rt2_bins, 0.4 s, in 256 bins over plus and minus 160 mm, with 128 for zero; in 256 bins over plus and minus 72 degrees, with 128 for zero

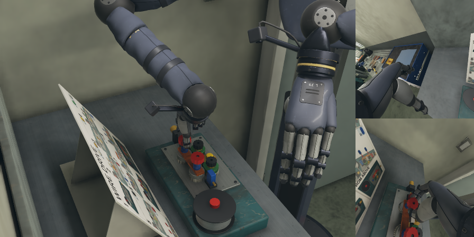R 254 -323 1005, 0 0 -100, -93 -36 0, 26, tips 15 27 124, 24 68 125, 6 67 125, -10 40 60, -21 40 54. L 503 -78 1238, 0 0 -100, -100 0 0, 96, tips 15 12 123, 21 -106 124, 4 -106 125, -13 -107 122, -28 -104 102. Camera 1074 -126 1739, -76 -20 -62, -26 97 0

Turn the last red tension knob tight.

0 128 128 128 128 129 44 225 128 128 128 128 128 128 128 128 128 128 129 127 128 128 127 128 128 128 128 128 128 0 128 128 128 128 128 128 128 128 128 128 128 128 128 128 128
